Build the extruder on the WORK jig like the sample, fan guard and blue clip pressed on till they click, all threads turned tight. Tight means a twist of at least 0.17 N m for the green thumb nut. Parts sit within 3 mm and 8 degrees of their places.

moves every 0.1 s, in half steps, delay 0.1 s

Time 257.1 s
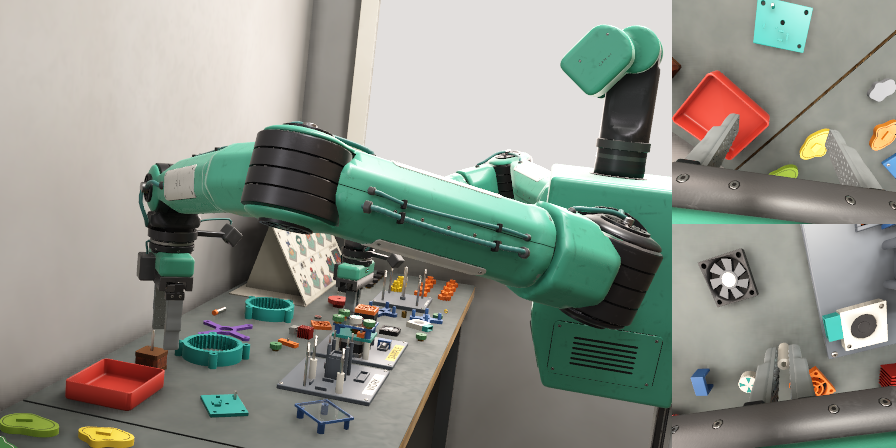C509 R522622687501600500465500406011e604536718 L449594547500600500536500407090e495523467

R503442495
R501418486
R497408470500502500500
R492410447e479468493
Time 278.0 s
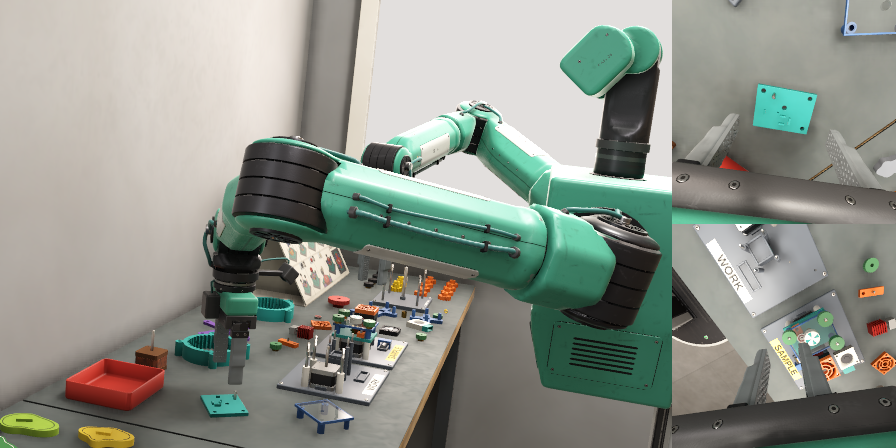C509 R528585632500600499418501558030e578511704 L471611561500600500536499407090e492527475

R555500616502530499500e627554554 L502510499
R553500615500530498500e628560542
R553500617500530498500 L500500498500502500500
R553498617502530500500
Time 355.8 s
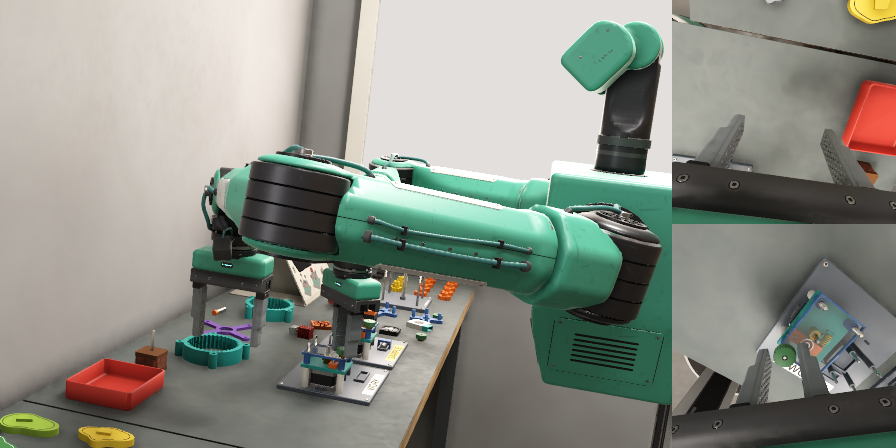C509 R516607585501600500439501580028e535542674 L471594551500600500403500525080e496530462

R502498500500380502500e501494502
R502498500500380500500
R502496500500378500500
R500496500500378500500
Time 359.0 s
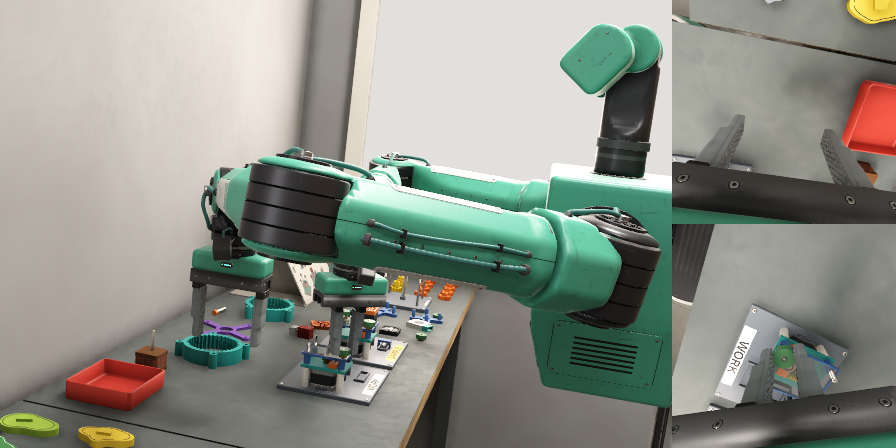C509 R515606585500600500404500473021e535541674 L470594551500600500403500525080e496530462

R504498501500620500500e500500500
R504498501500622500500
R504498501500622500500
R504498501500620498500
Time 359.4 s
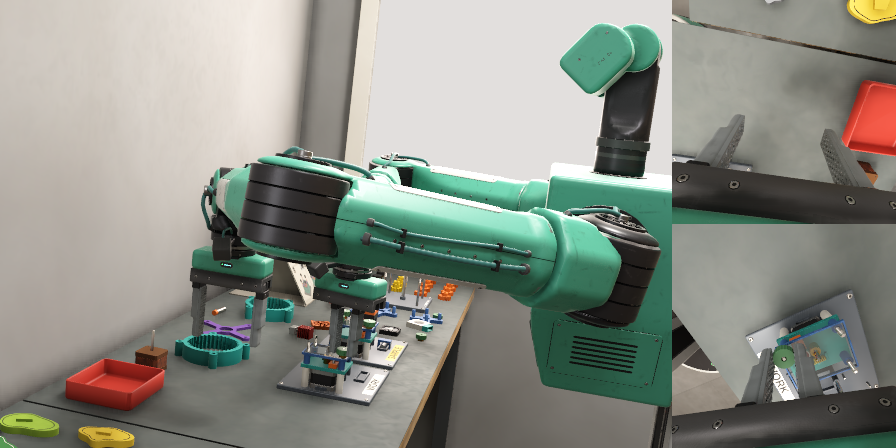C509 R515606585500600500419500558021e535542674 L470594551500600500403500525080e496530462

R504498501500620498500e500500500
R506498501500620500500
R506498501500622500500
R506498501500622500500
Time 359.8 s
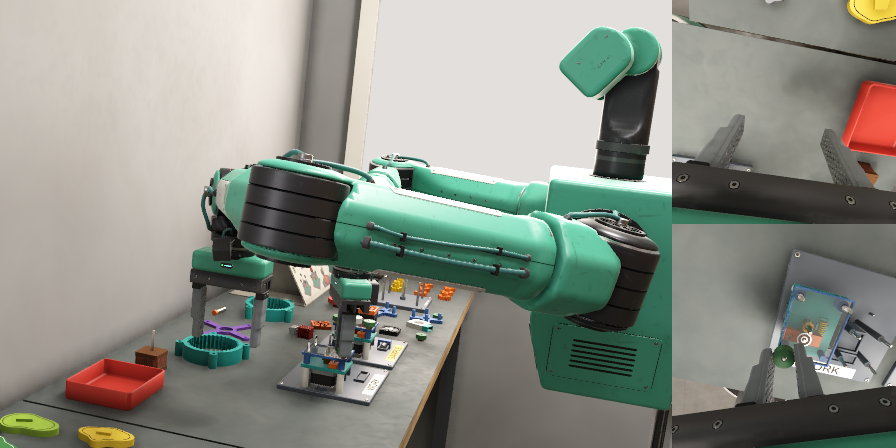C509 R515607585500600500494500600021e535542674 L470594551500600500403500525080e496531462

R506498501500622498500
R504498501500622498500
R504498499500622498500e499502498
R504498499500620500500
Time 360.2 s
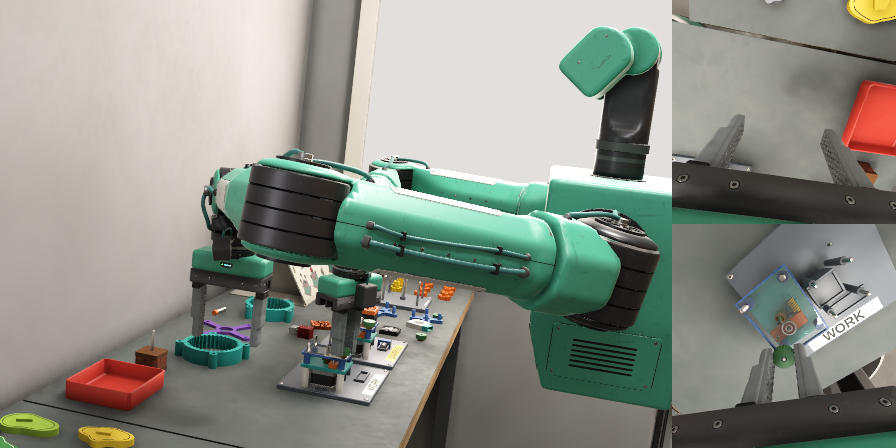C509 R515607585500600500575500566021e535543675 L470594551500600500403500525080e496531462

R504498499500612500510
R504498499500572500507
hold
R502498500500504500500
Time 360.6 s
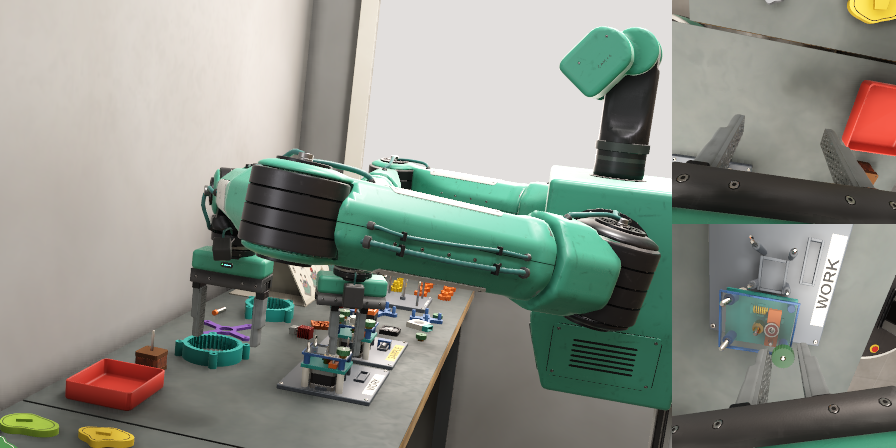C509 R515606585500600500600500508028e535543674 L470594551500600500403500525080e496531462

R502498500500492500500
R502498500500450500500
R502498500500406500500e500496500
R502498500500384500500
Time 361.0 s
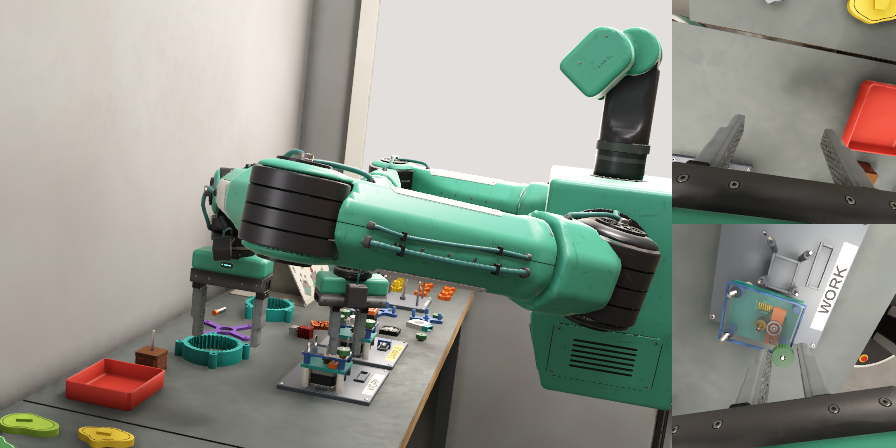C509 R515606585501600500595499532028e535543674 L470594551500600500403500525080e496531462

R502498500500380500500
R502500500500378500500e500500500
R502500500500380500500
R502498500500380500500
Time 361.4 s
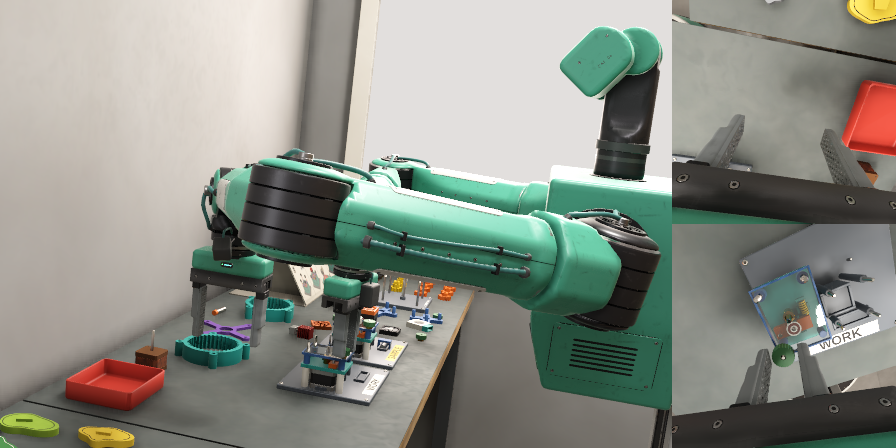C509 R515606585501600500535499594028e535542674 L470594551500600500403500525080e496531462

R502498500498378500500e501498502
R502498500498378500500
R502500500500380500500
R502500500500378500500
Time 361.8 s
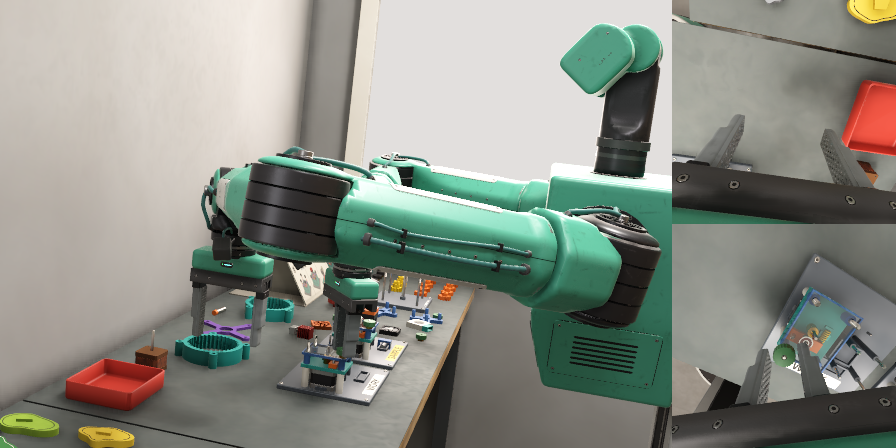C509 R515606585501600500449500586028e535542674 L470594551500600500403500525080e496530462

R502498500500378500500
R502498500500378500500e501496504
R502498500500380500500
R502498500500380500500
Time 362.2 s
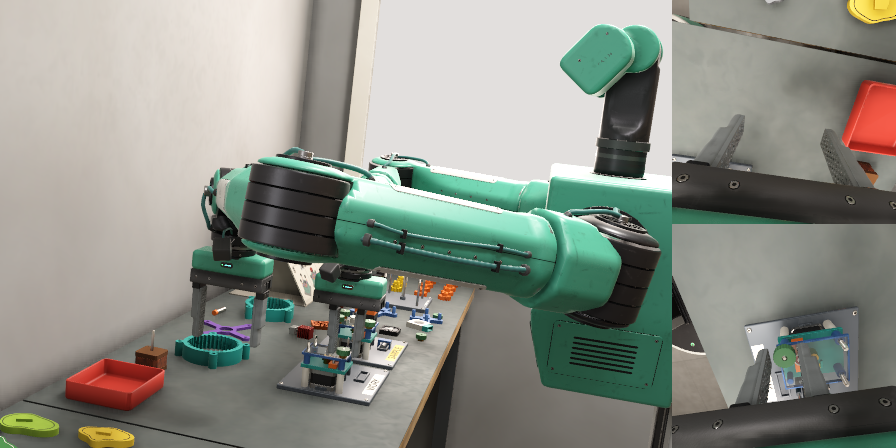C509 R515606585501600500401501514028e535542674 L470594551500600500403500525080e496530462

R502498500498378500500
R504498501498378500500e503498505
R504500501500378500500
R502498500500378500500
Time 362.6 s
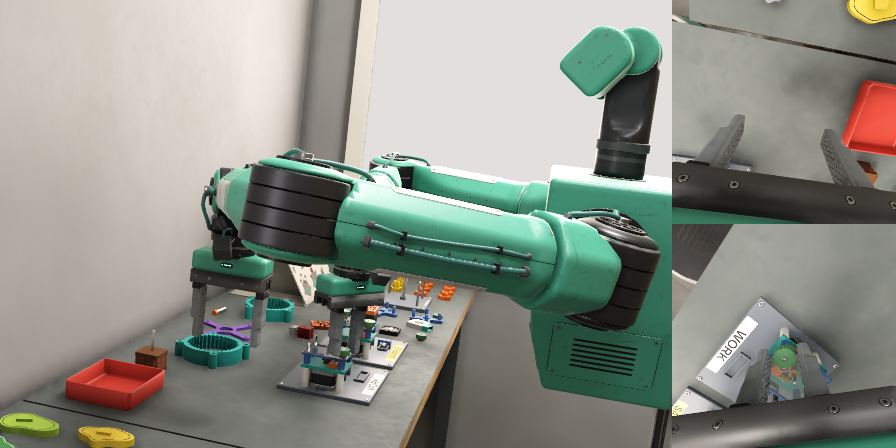C509 R515607585501600500427500431028e535541674 L470594551500600500403500525080e496531462

R500496500500380500500
R502498500500380500500e499496498
R502500500500378500500
R502500500500380500500
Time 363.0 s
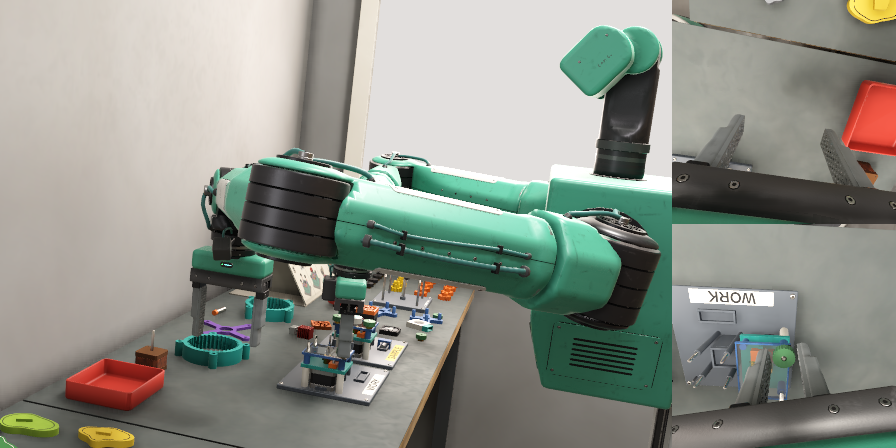C509 R515606585501600500508500400028e535541674 L470594551500600500403500525080e496530462

R504500501500378500500
R502498500500378500500
R502498500500386500489e500496500
R502498500500430500500
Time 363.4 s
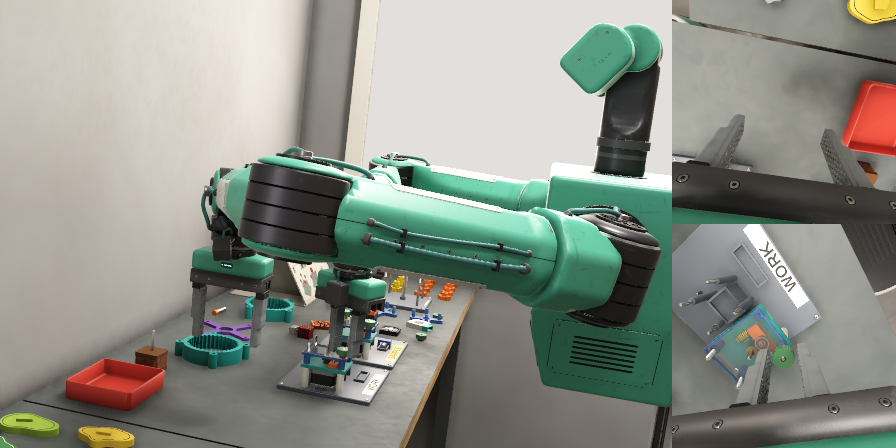C509 R515607585501600500582499443027e535541674 L470594551500600500403500525080e496530462

R504498499500472500500
hold
hold
hold
R504498499500552500500
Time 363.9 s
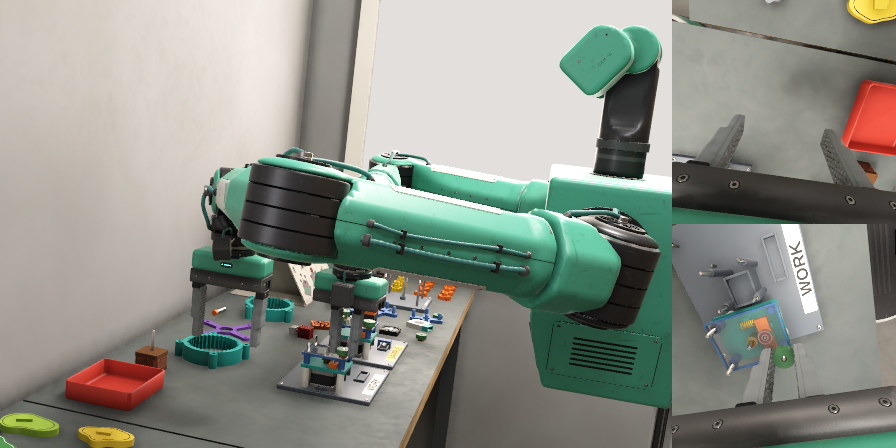C509 R515607585501600500593500463021e535540674 L470594551500600500403500525080e496530462

R504498499500600500500
R504498499500620500500
R502498500500622500500
R502498500500624500500e500498500
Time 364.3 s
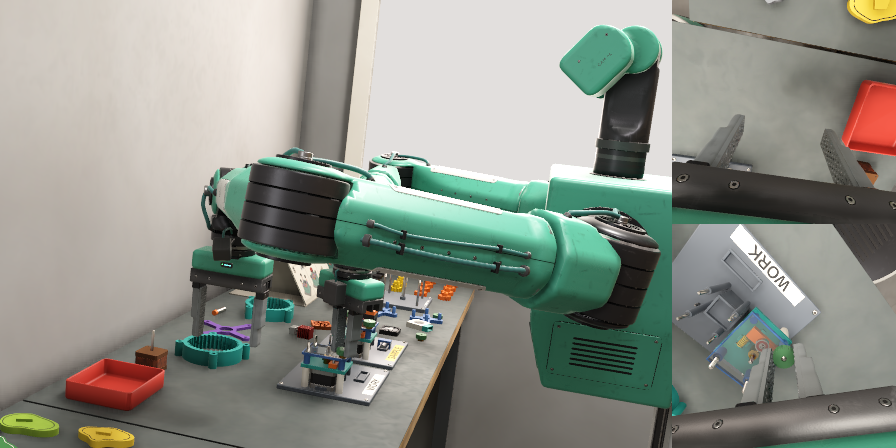C509 R515607585501600500558500418021e535541674 L470594551500600500403500525080e496530462

R502498500500624500500
R502498500500622500500
R502498500500620500500
R502498500500622500500
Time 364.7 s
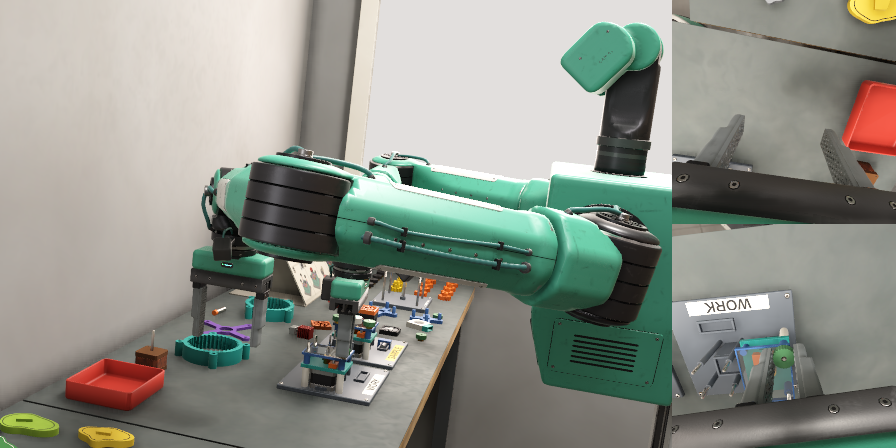C509 R515607585501600500472500404021e535541674 L470594551500600500403500525080e496530462

R504498501502622500500e499496498
R504498501502620500500
R504498501500620500500
R504498501500622500500
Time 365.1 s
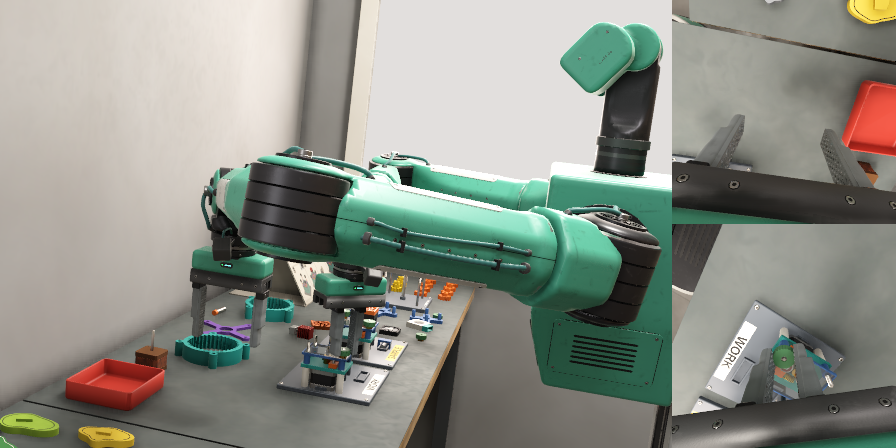C509 R515607585500600500408500462021e535541674 L470594551500600500403500525080e496530462

R504498501500622500500
R504498501500620500500e500496500
R504498501500620500500
R504498501500622500500
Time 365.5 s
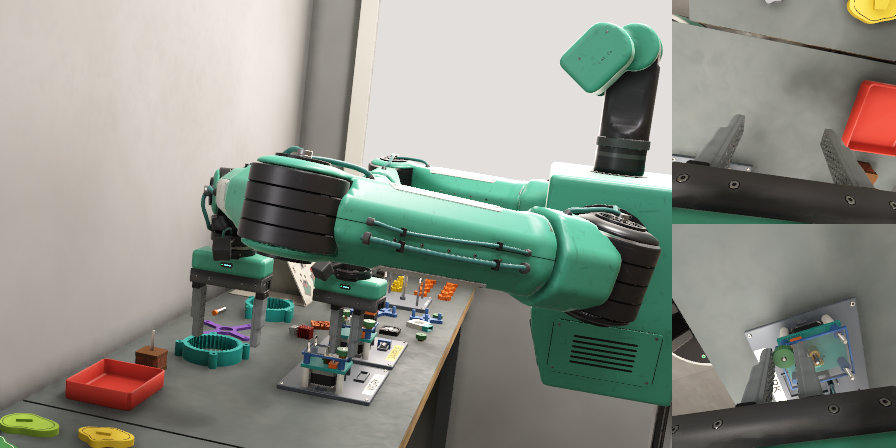C509 R515607585500600500413500549021e535542674 L470594551500600500403500525080e496530462

R504498501500622500500
R504498501500620500500
R504498501500620500500e500500500 Le499502506
R504498501500622500500
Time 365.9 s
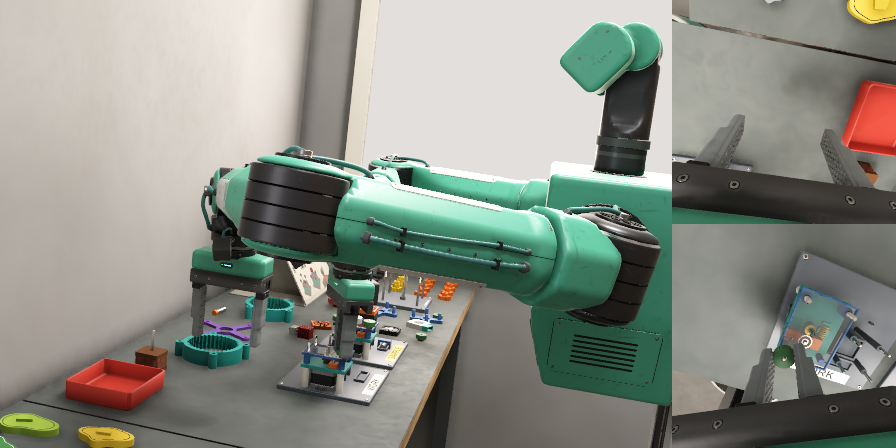C509 R515607585500600500483500599021e535542674 L470594551500600500403500525080e496530462

R504498501500622500500
R504498501500622500500
R504498499500620500500
R504498499500620500500e501500504
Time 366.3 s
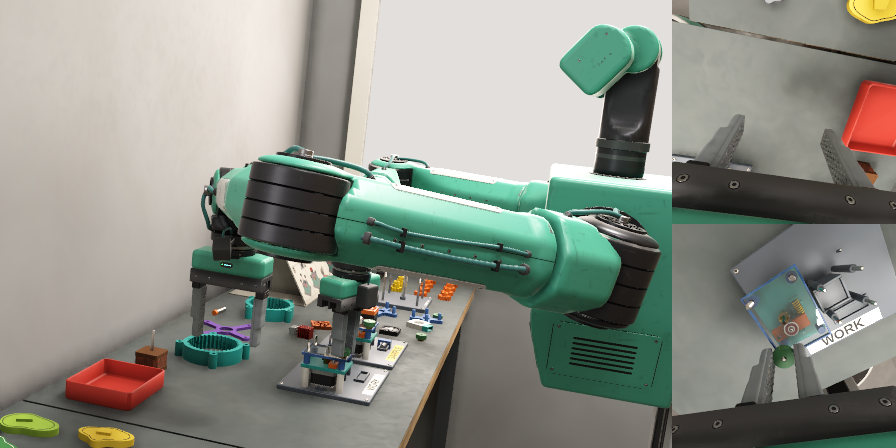C509 R515607585501600501567499574021e535543674 L470594551500600500403500525080e496530462

R504498499500612500510
R504498499500572500507
hold
hold
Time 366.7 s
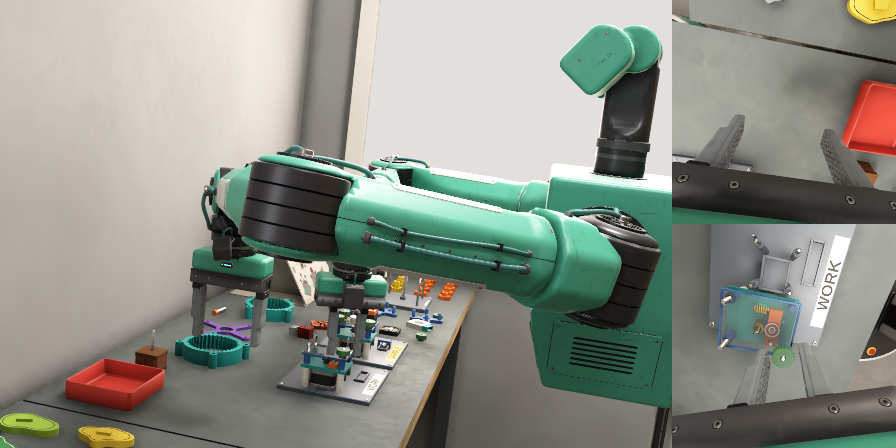C509 R515607585501600500600499509028e535543674 L470594551500600500403500525080e496530462

R501498502500492502500
R502498500500450502500
R502498500500406500500
R502498500500384500500
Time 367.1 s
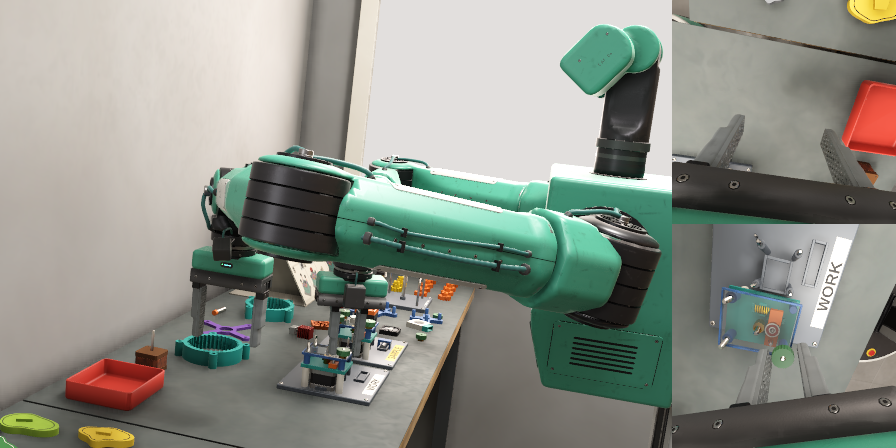C509 R515607585500600500597500522028e535543674 L470594551500600500403500525080e496530462

R502498500500378500500e500498500
R502498500500378500500
R502498500500378500500
R502500500500380500500
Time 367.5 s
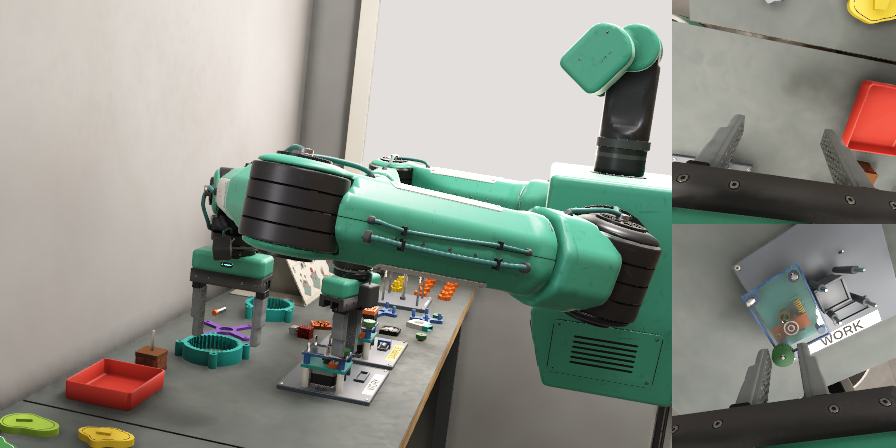C509 R515606585500600500545499589028e535542674 L470594551500600500403500525080e496529462

R502498500500380500500e500496500
R502498500500378500500
R502498500500378500500
R502500500498378500500
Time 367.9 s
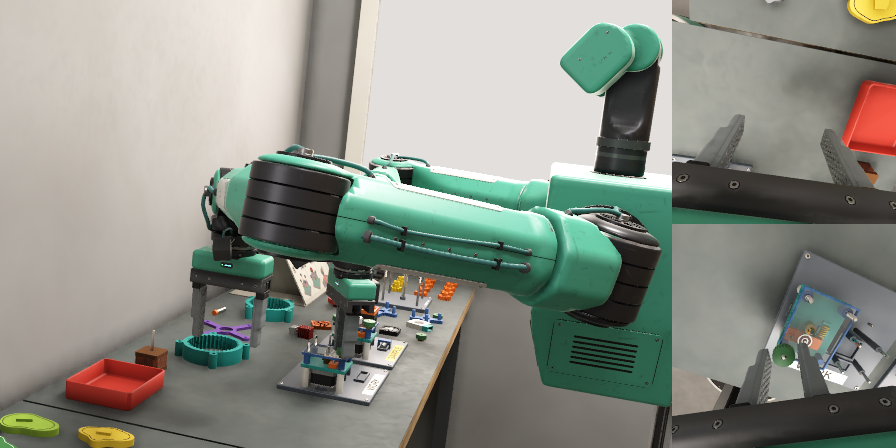C509 R515607585500600500459500591028e535542674 L470594551500600500403500525080e496529462

R502500500498380500500
R502498500500380500500e500494500
R502498500500378500500
R502498500500378500500
